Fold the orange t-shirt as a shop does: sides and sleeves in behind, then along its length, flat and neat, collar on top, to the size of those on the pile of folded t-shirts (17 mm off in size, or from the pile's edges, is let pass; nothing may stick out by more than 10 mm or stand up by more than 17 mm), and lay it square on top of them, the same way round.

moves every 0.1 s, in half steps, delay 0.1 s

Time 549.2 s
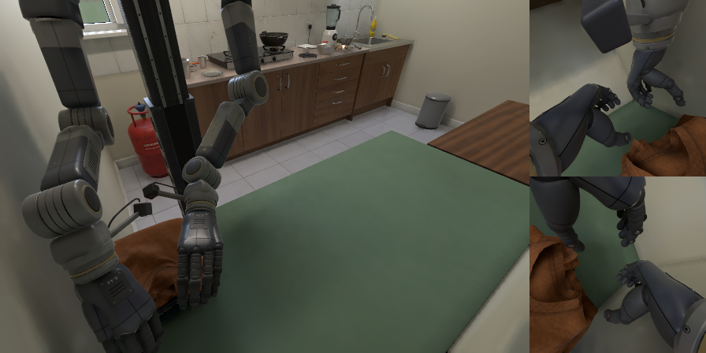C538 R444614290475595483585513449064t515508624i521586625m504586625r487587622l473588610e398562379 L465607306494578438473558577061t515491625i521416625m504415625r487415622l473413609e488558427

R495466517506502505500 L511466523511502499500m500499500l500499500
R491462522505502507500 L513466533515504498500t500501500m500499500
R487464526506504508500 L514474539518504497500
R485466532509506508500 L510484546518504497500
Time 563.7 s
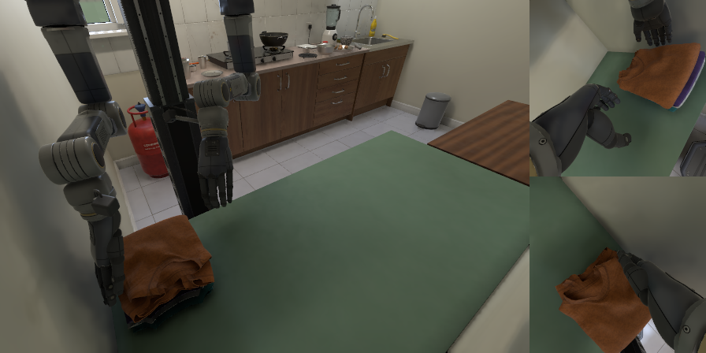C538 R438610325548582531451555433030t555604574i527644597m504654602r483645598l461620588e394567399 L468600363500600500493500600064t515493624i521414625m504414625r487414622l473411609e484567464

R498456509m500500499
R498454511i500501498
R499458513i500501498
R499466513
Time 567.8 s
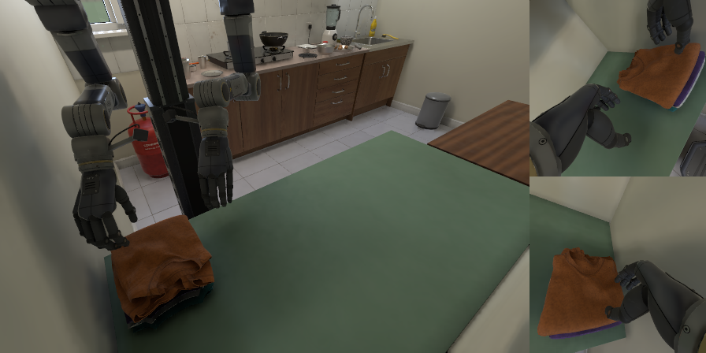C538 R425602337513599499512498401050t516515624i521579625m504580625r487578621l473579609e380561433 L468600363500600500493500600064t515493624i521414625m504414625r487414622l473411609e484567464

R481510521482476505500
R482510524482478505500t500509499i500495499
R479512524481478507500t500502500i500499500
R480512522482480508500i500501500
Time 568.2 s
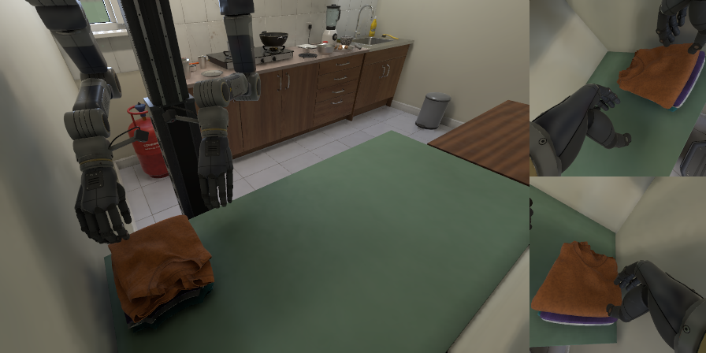C538 R421605341510599488530485406040t515520624i521574625m504575625r487576621l473578609e374555442 L468600363500600500493500600064t515493624i521414625m504414625r487414622l473411609e484567464

R486514519482484511500
R492518515484492512500
R498520509487502515500t500499500
R502516504489504512500
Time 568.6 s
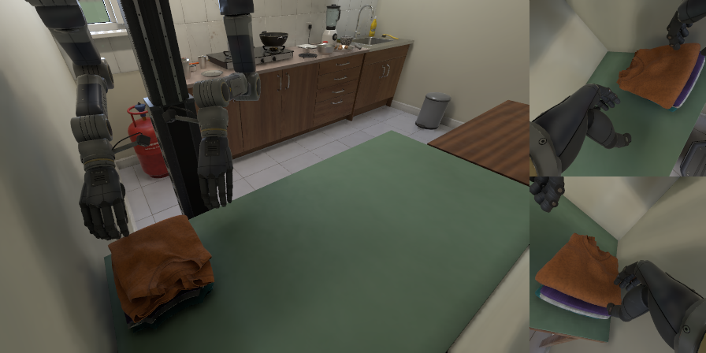C538 R417608344504597475543476413040t515520624i521574625m504575625r487576621l473578609e369550447 L468600363500600500493500600064t515493624i521414625m504414625r487414622l473411609e484567464

R504510504493502507500
R502506504
hold
hold
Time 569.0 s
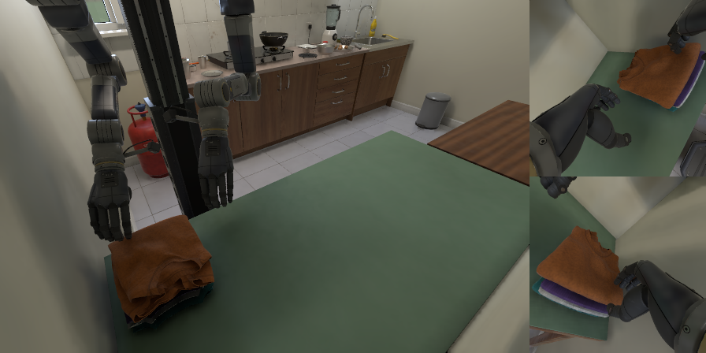C538 R417611344497595470543474413040t515519624i521574625m504575625r487575621l473578609e376550451 L468600363500600500493500600064t515493624i521414625m504414625r487414622l473411609e484567464

R499500501
hold
R500504503
R500508503
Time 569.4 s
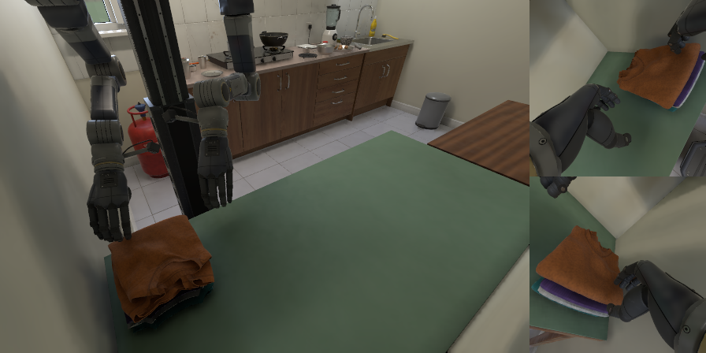C538 R417611344497595470543474413040t515519624i521574625m504575625r487575621l473578609e376550451 L468600363500600500493500600064t515493624i521414625m504414625r487414622l473411609e484567464

R499508501
R499508501
R499510501
R500510500
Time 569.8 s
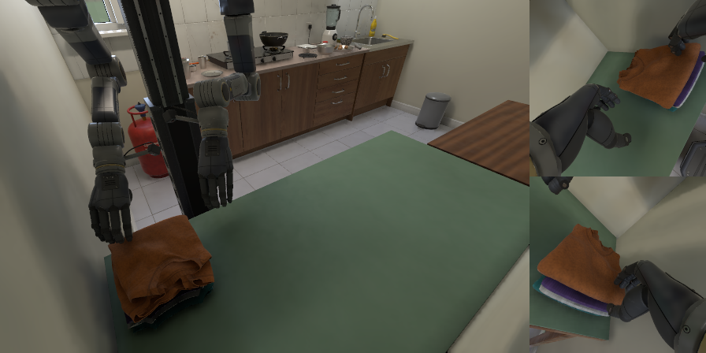C538 R417613344497596470543474413040t515519624i521574625m504575625r487575621l473578609e376550450 L468600363500600500493500600064t515493624i521414625m504414625r487414622l473411609e484567464

R500508500
R499508501
R499510501
R499510501
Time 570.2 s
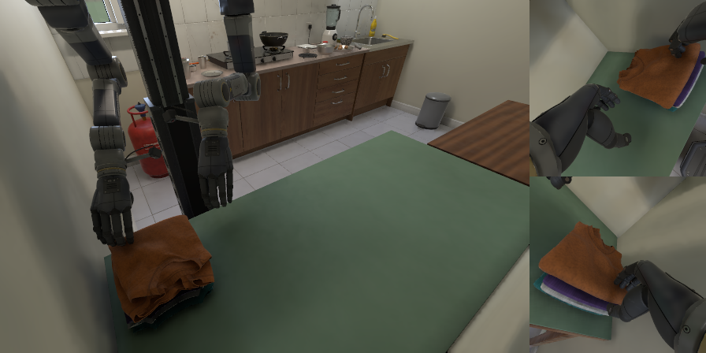C538 R417615344497595470543474413040t515519624i521574625m504575625r487575621l473578609e377551450 L468600363500600500493500600064t515493624i521414625m504414625r487414622l473411609e484567464

R500508503
R500508503
R499510501
R499510501
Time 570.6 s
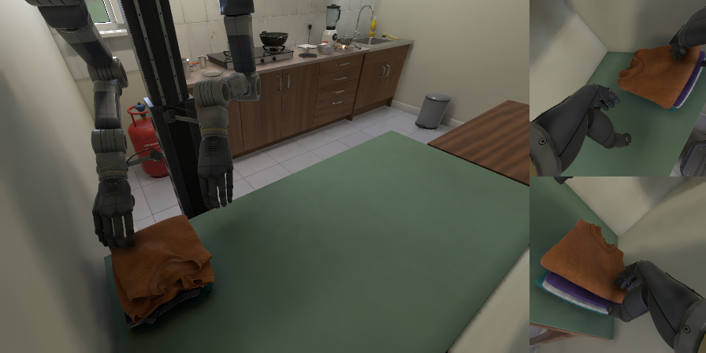C538 R417618344497595470543474413040t515519624i521575625m504575625r487576621l473578609e377551449 L468600363500600500493500600064t515493624i521414625m504414625r487414622l473411609e484567464

R499510501
R499508501
R499504501
hold
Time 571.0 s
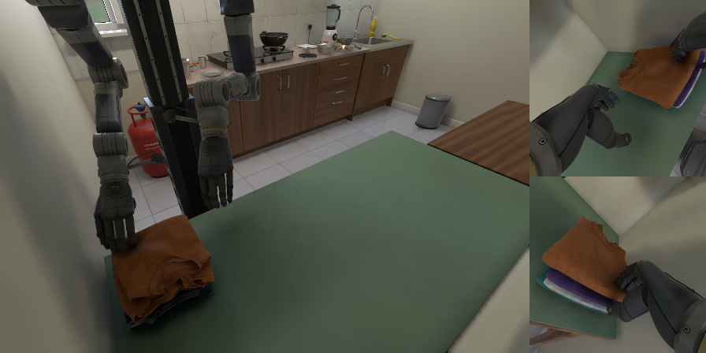C538 R417620344497595470543474413040t515519624i521575625m504575625r487575621l473578609e378552449 L468600363500600500493500600064t515493624i521414625m504414625r487414622l473411609e484567464

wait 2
R500500500t500502500r500494500l500494500
R501500499501500501500t501507499i500497500m500498500
R503500497503500503500t500504500i500496500m500495500r500496500l500496500
R502498494t500504500i500496500r500497500l500497500
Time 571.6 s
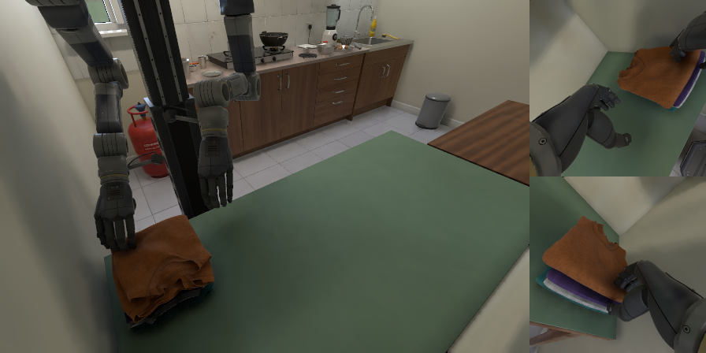C538 R417620344497596471543475413037t515522624i521574625m504574625r487571621l473573609e378552449 L468600363500600500493500600064t515493624i521414625m504414625r487414622l473411609e484567464

R501498496503500500500i500496500m500495500
R501500496504500501500t500501500i500499500m499500500r500496500l500497500
R501500496t500506499i500497500m500498500r500496500l500497500
R503500497501500501500t501507499l500497500
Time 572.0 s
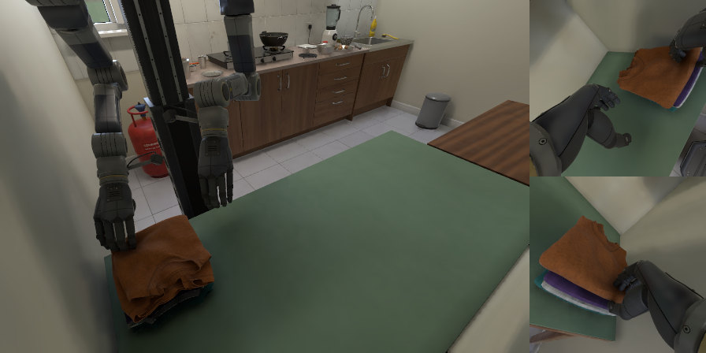C538 R418620343496596473543477413030t515524624i521570625m504569625r487568621l473570609e378553447 L468600363500600500493500600064t515493624i521414625m504414625r487414622l473411609e484567464

R503500497503500503500
R502500494t501508498i500497499m500498499r500498500l500498500
R504500493501500501500t501508498i500496499m500498499l500498500
R502500494503500500500t501509498i500496499m500498499r500498500
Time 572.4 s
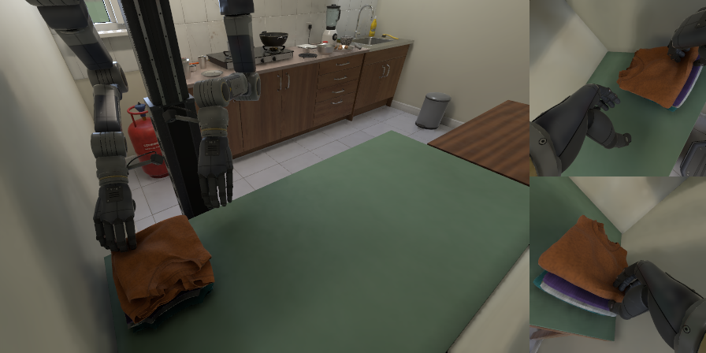C538 R418619342495597475543480412026t515526624i521568625m504568625r487565621l473567609e378554446 L468600364500600500493500600064t515493624i521414625m504414625r487414622l473411609e484567464

R501502496504500501500t501507499m500498500
R501500496i500498500l500499500
R503500497501500501500t500505499i500497500m500498500r500499500
R503500497503500503500t500506499i500496500m500497500r500498500l500498500
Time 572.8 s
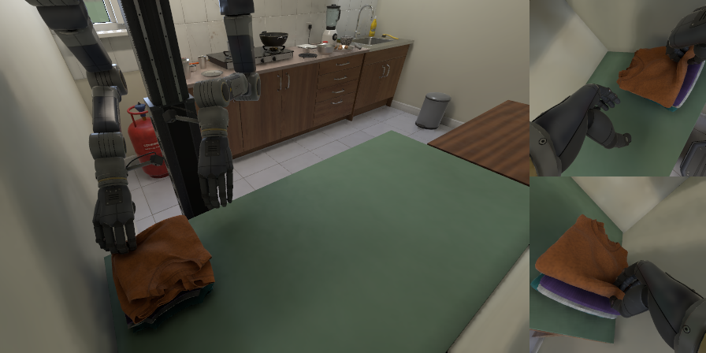C538 R419619341494597477544482412015t516535622i521564624m504565624r487563621l472565609e378555444 L468600363500600500493500600064t515493624i521414625m504414625r487414622l473411609e484567464

Rt501507498i500496499r500498500l500498500
R501502499501500501500t501507498i500496499m500497500r500498500l500498500
R500502500t501507498i500496499r500498500l500498500
Rm500498499r500498500
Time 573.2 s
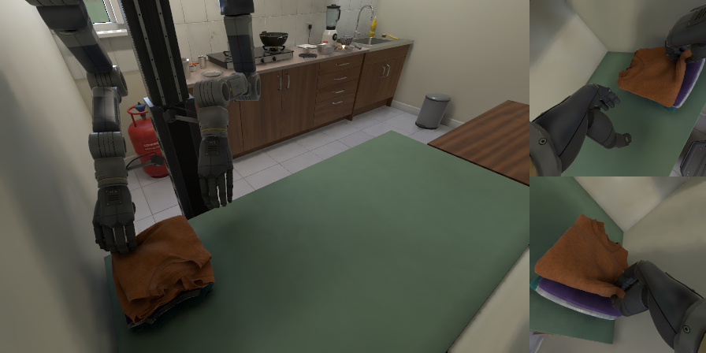C538 R419619340493597478544484412009t515538622i521561624m504563624r487561621l472563609e379556443 L468600363500600500493500600064t515493624i521414625m504414625r487414622l473411609e484567464

Ri500496500m500498500r500498500l500498500
Rm500497500
Rt501505499i500496499r500498500
Rt502506498i500495498m500497499l500499500
Rt502507498m500497499r500498500l500498500
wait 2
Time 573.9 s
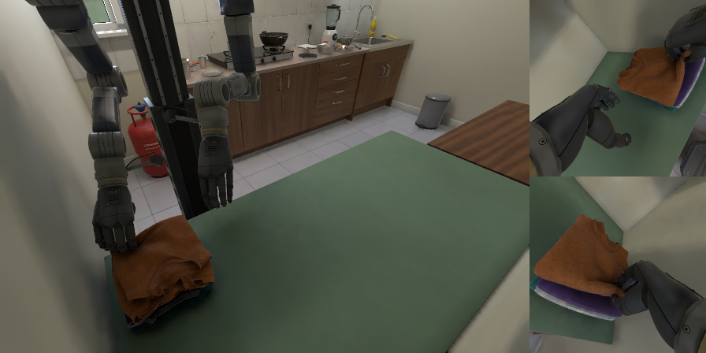C538 R419619340493597478544484412005t515540622i521560624m504560625r487558622l472559609e379556443 L468600363500600500493500600064t515493624i521414625m504414625r487414622l473411609e484567464

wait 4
R500500503
R497498503
R497496503
R497494503
R496494502t501503500i499497500m500498500
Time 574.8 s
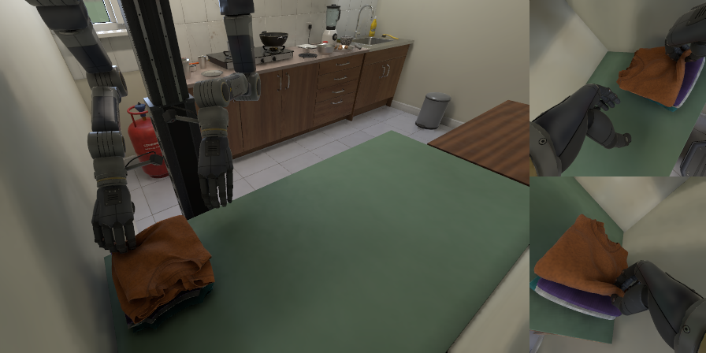C538 R419618340493597479544484412005t515540622i521560624m504560625r487557622l472558609e378556443 L468600363500600500493500600064t515493624i521414625m504414625r487414622l473411609e484567464

R496496502500502500500t500499501i500499501m500499500r500499500
R495496503500504500500i500499500
R493496505500506500500t500502500i500498500m500498500r500498500l500498500
R492498503500506500500i500497499r500498500
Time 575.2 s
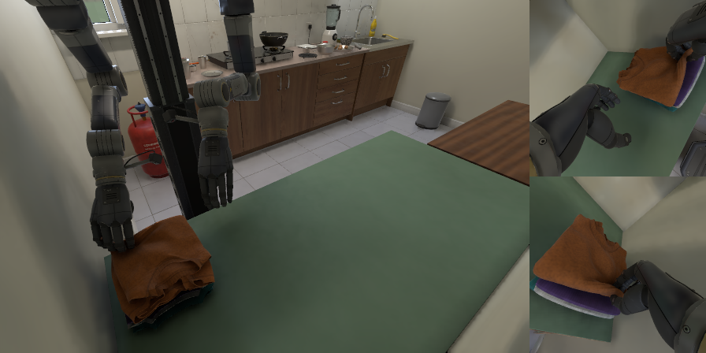C538 R418617340492597479543484411007t515538623i521560625m504560625r487557622l472558609e378555443 L468600363500600500493500600064t515493624i521414625m504414625r487414622l473411609e484567464

R492498503500504500500
R492498503500504500500t500504499m500497499r500498500l500499500
R490498505500504500500
R490498505500504500500
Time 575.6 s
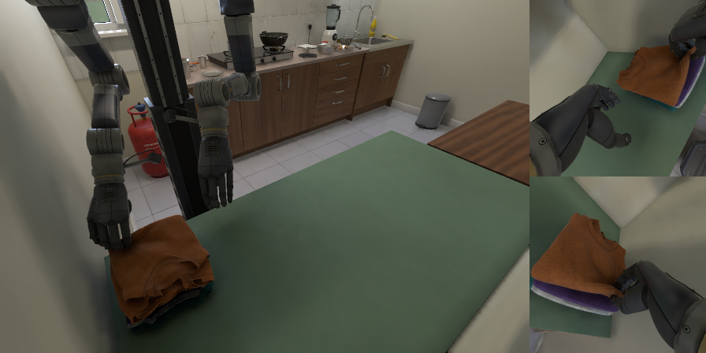C538 R416617341491597479539484409006t515538624i521559625m504559625r487555622l472556609e380555445 L468600363500600500493500600064t515493624i521414625m504414625r487414622l473411609e484567464

R492500503500504500500i499497500
R492500503500504500500
Rl501499500
R495498503500502500500t501505499i500497499r500498499
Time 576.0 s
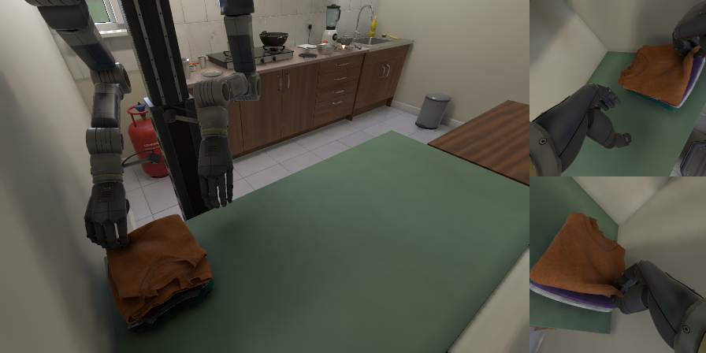C538 R414617341491598480536484408006t515538624i521558625m504558625r487554622l472556609e380554446 L468600363500600500493500600064t515493624i521414625m504414625r487414622l473411609e484567464

Rm500497499
Ri500497499l500499500
hold
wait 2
Ri500496499
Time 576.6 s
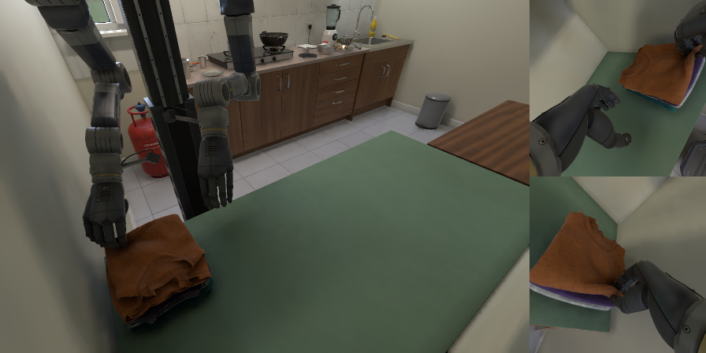C538 R414617341491598480536485408005t515538624i521558625m504558625r487553621l472554609e381554446 L468600363500600500493500600064t515493624i521414625m504414625r487414622l473411609e484567464

Rt501507498m500497499
Rt501509497i500495498
R497500503r500499500
R496500504500498500500m500496499
R495500506
R495498506500496500500
R493498507
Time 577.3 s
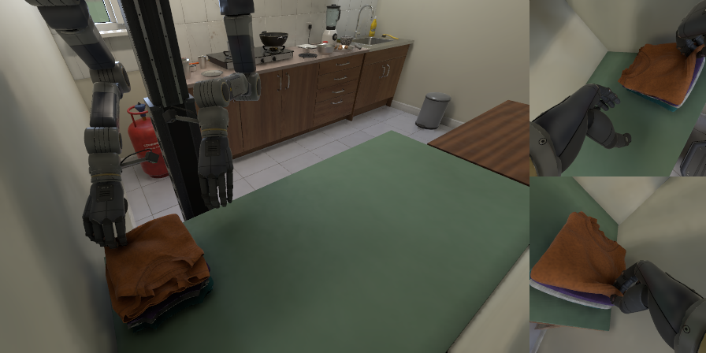C538 R413617342491598480537485408004t515538624i521558625m504557626r487553622l472554609e380554446 L468600363500600500493500600064t515493624i521414625m504414625r487414622l473411609e484567464

R493500507499496499500
R493500507
R493500507500496500500
R492498506
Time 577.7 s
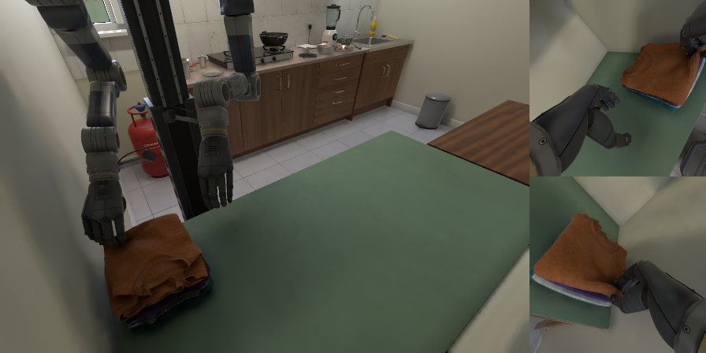C538 R412617343492598479539484409004t515538624i521558625m504557626r487553622l472554609e377553447 L468600363500600500493500600064t515493624i521414625m504414625r487414622l473411609e484567464

R492500506500496500500
R495500506500496500500
R495500506500496500500
R495500506
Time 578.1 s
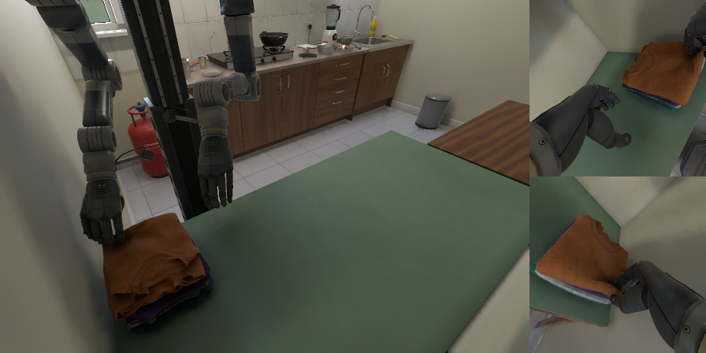C538 R411617344493598479542484411004t515538624i521558625m504557626r487553622l472554609e374552447 L468600363500600500493500600064t515493624i521414625m504414625r487414622l473411609e484567464

R495500506
R498500506500498500500
hold
hold
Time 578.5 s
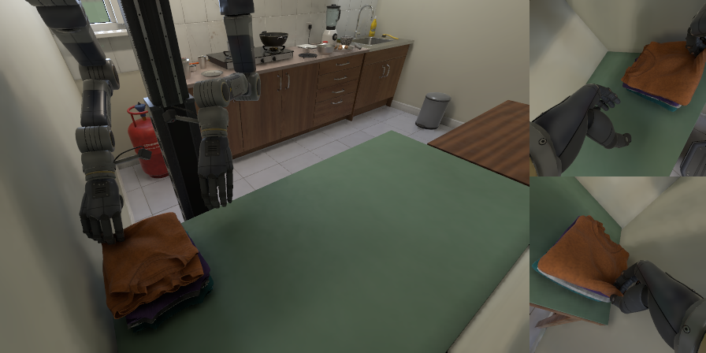C538 R410617345493598479544484411004t515538624i521558625m504557626r487553622l472554609e372551447 L468600363500600500493500600064t515493624i521414625m504414625r487414622l473411609e484567464

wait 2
Rt501508498m501497499
R500500503t500503499i500498499m500500499r500503500l500504500
R499502504497500500500t500496500i500502500m500503499r500508500l499508500
R498504506t500494500i500503500m500504499r500509500l501506500
R498504506499500499500t500491500i500506500m500507500r500509500l500507500
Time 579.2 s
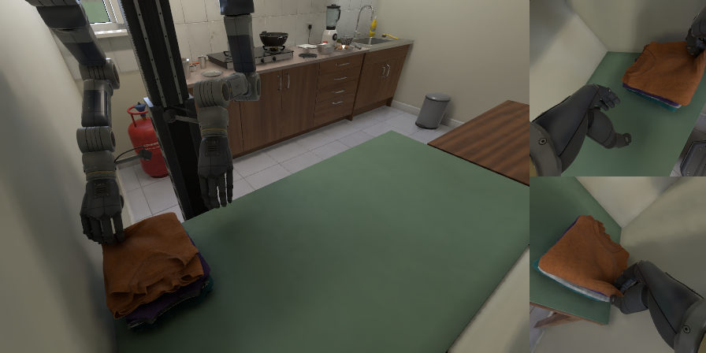C538 R410618345493597478544483412009t515536624i521560625m504559625r487558621l472560609e372551448 L468600363500600500493500600064t515493624i521414625m504414625r487414622l473411609e484567464

R498502506499500499500m500504500r500505500l500505500
R496502507t500494500i499508500m500505500r500506500l500508500
R498502509499500499500i499507500m500504500
R498502509497500497500t500496500i500508500m500505500r500505500l500506500
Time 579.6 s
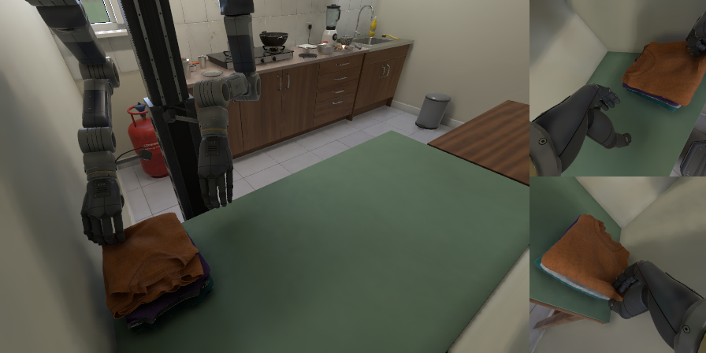C538 R409619346494597477543482412024t515528624i521567625m504566625r487566621l472568610e372550449 L468600363500600500493500600064t515493624i521414625m504414625r487414622l473411609e484567464

R498502506t500496500i500507500m500504500r500504500l500505500
R498502506497500500500t500495500i500508500m500505500r500505500l500505500
R496500507t500495500i500507500m500505500r500505500l500505500
R496500507499500499500t500495500i500506500m500505500r500505500l500504500
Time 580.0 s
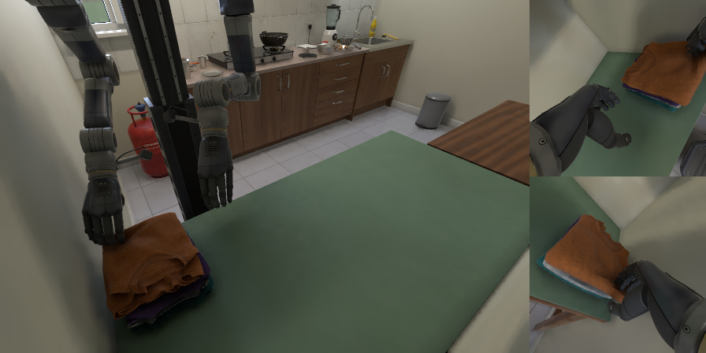C538 R409619347494597475543480412036t515523624i521576625m504572625r487572622l472574610e372549450 L468600363500600500493500600064t515493624i521414625m504414625r487414622l473411609e484567464

R496500507
R496498507i500501500
R498492506
R500482506i500496500
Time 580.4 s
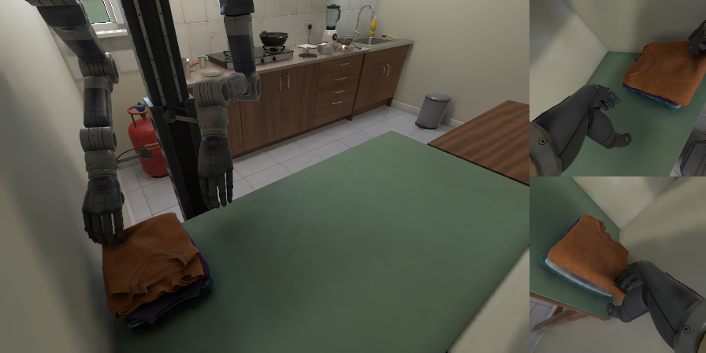C538 R408619349495597475543479412044t515519624i521580625m504576625r487576622l472577610e371548451 L468600363500600500493500600064t515493624i521414625m504414625r487414622l473411609e484567464

R502474504i500495500
R503470503
R504472504
R504482504
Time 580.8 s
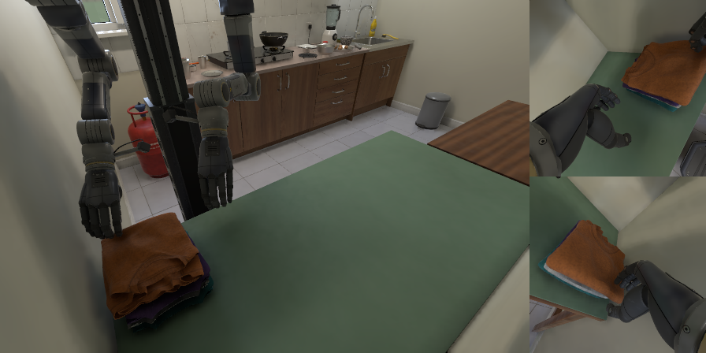C538 R409613349495597475543479412042t515518624i521576625m504576625r487576622l472577610e370546453 L468600363500600500493500600064t515493624i521414625m504414625r487414622l473411609e484567464

R500494503
hold
hold
R504498504
R513498506
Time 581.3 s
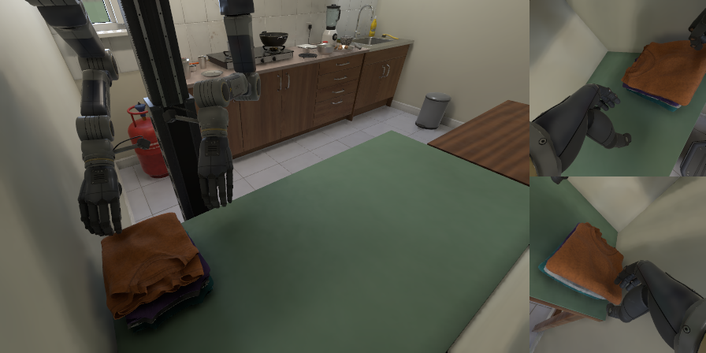C538 R409612350495597475543480412042t515518624i521575625m504576625r487576622l472577610e370545453 L468600363500600500493500600064t515493624i521414625m504414625r487414622l473411609e484567464

R520496510500498497500
R526496513501496496500
R532496518500494494500
R537496522500494494500
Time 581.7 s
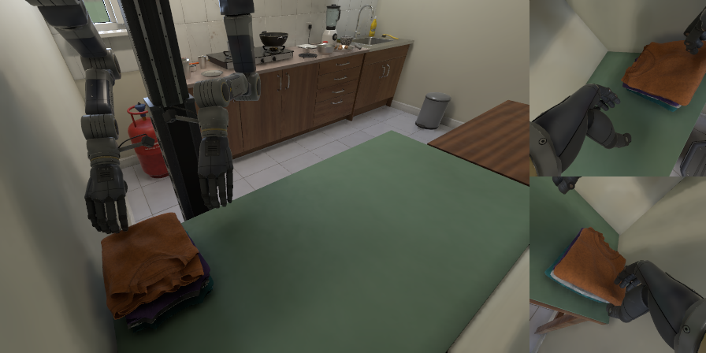C538 R413611351497597475544479413042t515518624i521575625m504576625r487576622l472577610e372545454 L468600363500600500493500600064t515493624i521414625m504414625r487414622l473411609e484567464

R541498526501492493500
R543500527501492493500
R543502527501492493500
R541502526500492494500
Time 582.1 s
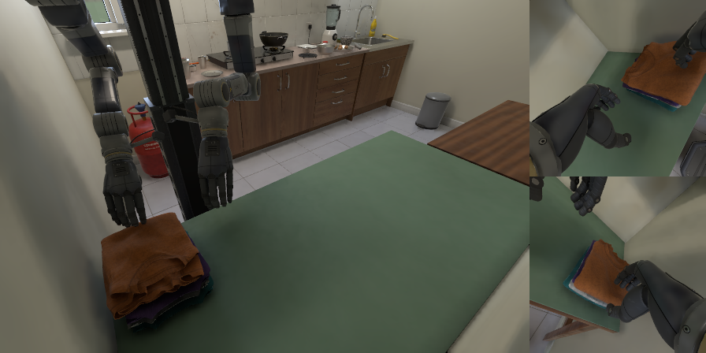C538 R422611356503597475548477415042t515518624i521575625m504576625r487576622l472577610e373544456 L468600363500600500493500600064t515493624i521414625m504414625r487414622l473411609e484567464

R537502525500492494500
R531502522500492494500
R524508518501494496500
R516514515501494499500
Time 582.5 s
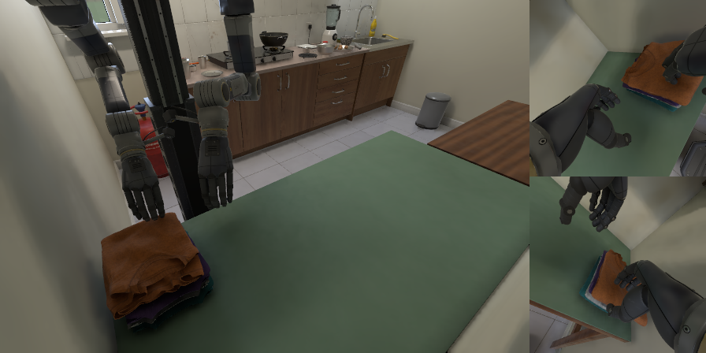C538 R431612361508597476552475418042t515518624i521575625m504576625r487576622l472577610e374543457 L468600363500600500493500600064t515493624i521414625m504414625r487414622l473411609e484567464

R509516508
R504514504
R503516503
R501516501
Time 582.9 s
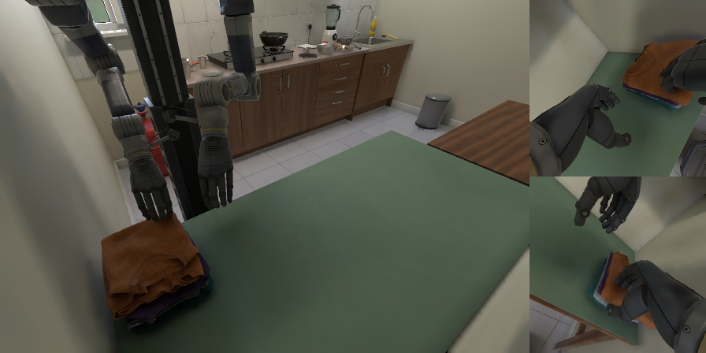C538 R433615363509597476554475419042t515518624i521575625m504576625r487576622l472577610e374544456 L468600363500600500493500600064t515493624i521414625m504414625r487414622l473411609e484567464

R499516501
R499514501
R499512501
R499510501
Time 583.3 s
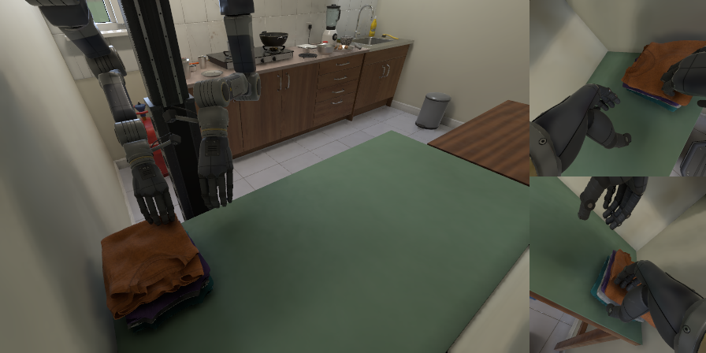C538 R434619363510597476554475419042t515518624i521575625m504576625r487576622l472577610e375545456 L468600363500600500493500600064t515493624i521414625m504414625r487414622l473411609e484567464

hold
R500504503i501500501
Rm500499501
hold
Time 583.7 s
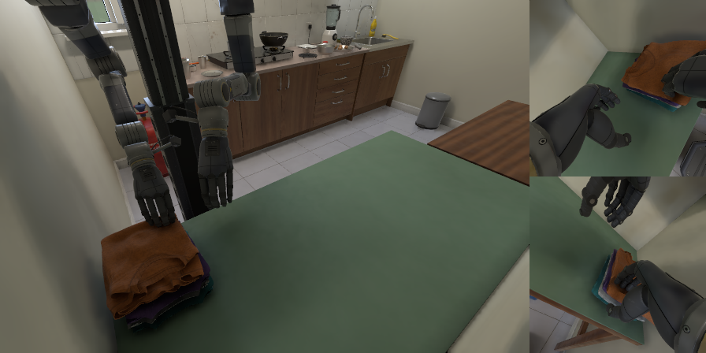C538 R434620363510597476554475419042t515518624i521576625m504576625r487576622l472577610e375546455 L468600363500600500493500600064t515493624i521414625m504414625r487414622l473411609e484567464

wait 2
Rm501499500
Rt500502501i500498500m500497500r500497500l500498500
R500500500t500504500i500496499m500498499r500493500l500493500
R501500499503498500500t500503500m500496499r500497500l500498500
R503500497504498501500t500503499m500498499r500495500l500495500
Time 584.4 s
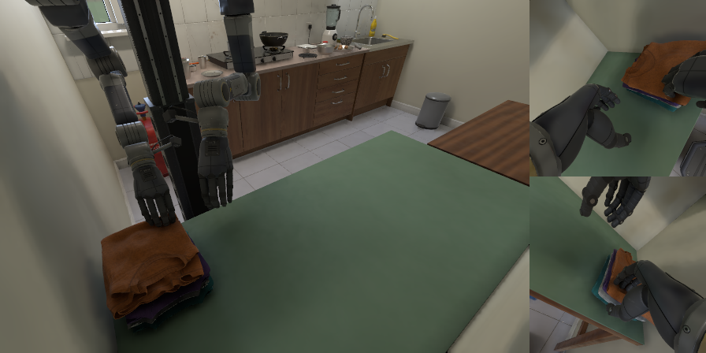C538 R434620363510597476554475420039t515520625i521574626m504574626r487573622l472575610e375546455 L468600363500600500493500600064t515493624i521414625m504414625r487414622l473411609e484567464

R503500497503500503500t500507499i500496500m500497500
R503500497503500503500t500503500m500496500r500498500l500498500
R503500497503500503500t500502501i500497501m500496501r500498500l500498500
R503500497t500502500i500496500m500496500
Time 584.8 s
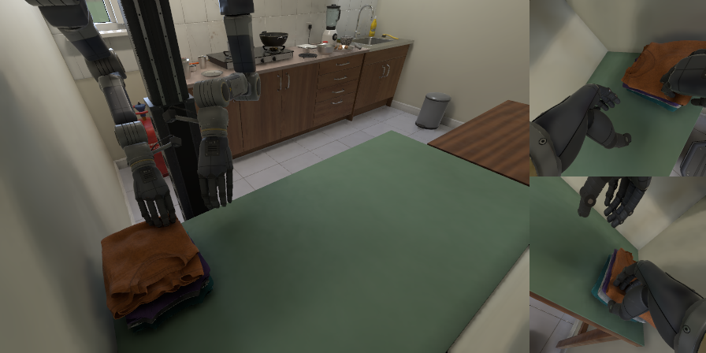C538 R434620362509597478554477419029t515526624i521570625m504571625r487569622l472570610e375547454 L468600363500600500493500600064t515493624i521414625m504414625r487414622l473411609e484567464

R503500497503500503500t500502500i500499500m500499500r500496500l500496500
R503500497t500508498i500496499m500498499r500495500l500496500
R503500497503500503500t501514496i500493498m500497499
R504500496t501515496i500492498m500496499
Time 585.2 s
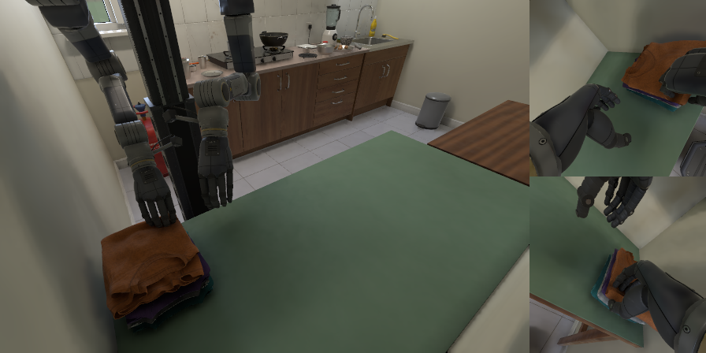C538 R435619361507598480555479419024t515528624i521566625m504568625r487565622l472567610e376548453 L468600363500600500493500600064t515493624i521414625m504414625r487414622l473411609e484567464

R503500497504500501500l500499500
R503502497i499495499m500497500r500499500l500498500
R503502497501500501500t501506499i499494499r500498500l501497500
R503500497503500503500t501506498m500497500
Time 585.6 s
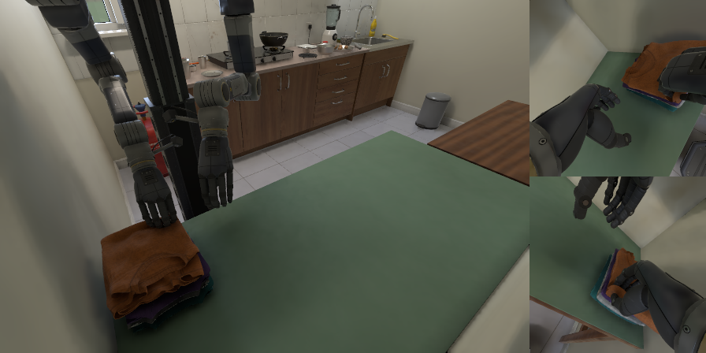C538 R436619360506598482555482418009t516539621i521562624m504564624r487562622l472565610e376549451 L468600363500600500493500600064t515493624i521414625m504414625r487414622l473411609e484567464

R503500497t501507498i500494499r500498500l500498500
R503502497503500503500t501508498m500497500r500497500l500498500
Ri500494499
R500502500t501509497i500494498l500498500
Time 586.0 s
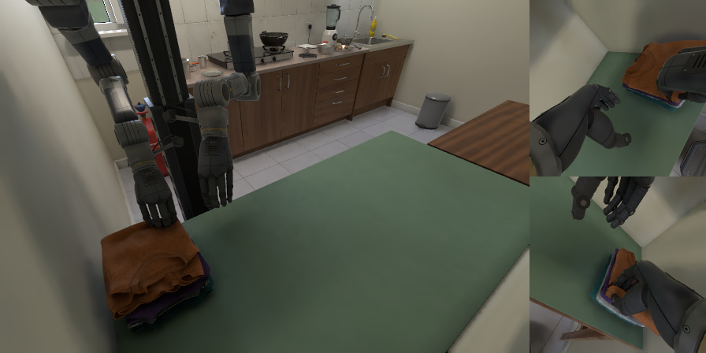C538 R436619360505599484555484418007t516539622i521560624m504562624r487560622l472562610e377550450 L468600364500600500493500600064t515493624i521414625m504414625r487414622l473411609e484567464

Rt501510497i500493498m500497499r501498500
Rl500498500
hold
Ri500492498m500497499r500498500
Rt501511496
hold
Rm501496499r500498499l500499500
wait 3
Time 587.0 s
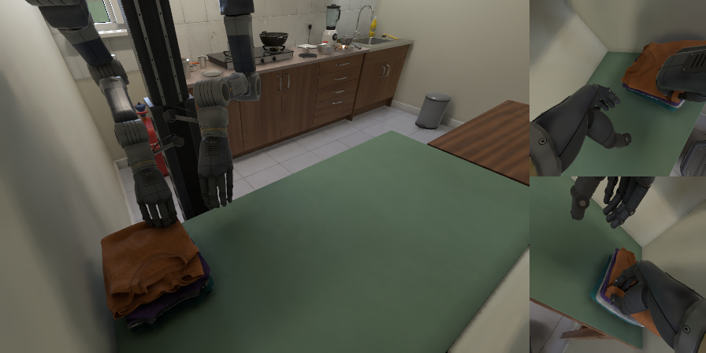C538 R436619359504599484555485418006t516539623i521559625m504560624r487557622l472558610e377551450 L468600364500600500493500600064t515493624i521414625m504414625r487414622l473411609e484567464

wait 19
R499502501
R499500501
R500498503
R500496503r500498500
R499494501
R499494501
